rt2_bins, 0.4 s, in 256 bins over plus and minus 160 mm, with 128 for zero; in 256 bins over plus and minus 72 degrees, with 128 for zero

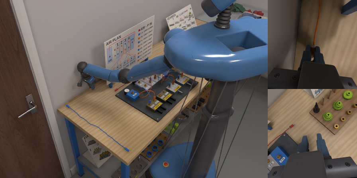R 572 -175 220, 56 -10 -82, -15 -99 2, 24. L 527 603 40, 13 -23 -97, -88 -48 0, 11. Base. Camera -903 827 1279, 70 -27 -66, -35 -94 2

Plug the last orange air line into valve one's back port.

0 128 128 128 128 128 128 189 70 161 135 128 124 133 255 128 128 128
